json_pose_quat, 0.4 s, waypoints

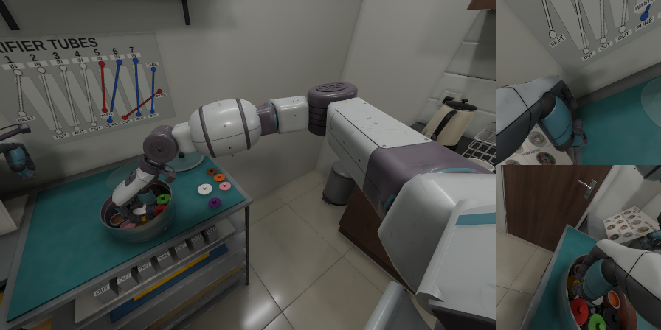R 678 -42 932, -1 1 -100, 28 96 1, 0, tips 21 44 153, 24 73 155, 9 55 79. L 1033 187 998, 0 -1 -100, -100 -7 0, 15, tips 24 -33 133, 26 -83 135, 8 -54 93. Base. Camera 196 -56 1421, 60 -50 -62, -64 -77 0
{"right": {"position": [0.678, -0.042, 0.932], "rotation": [0.004, -0.142, -0.990, -0.004], "gripper": 0.000, "thumb": [0.021, 0.044, 0.153], "index": [0.024, 0.073, 0.155], "middle": [0.009, 0.055, 0.079]}, "left": {"position": [1.033, 0.187, 0.998], "rotation": [0.002, 0.731, -0.682, 0.001], "gripper": 0.015, "thumb": [0.024, -0.033, 0.133], "index": [0.026, -0.083, 0.135], "middle": [0.008, -0.054, 0.093]}, "base": [0.000, 0.000, 0.000]}

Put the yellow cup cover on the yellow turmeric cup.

{"right": {"position": [0.678, -0.042, 0.925], "thumb": [0.023, 0.055, 0.150], "index": [0.026, 0.063, 0.151]}}
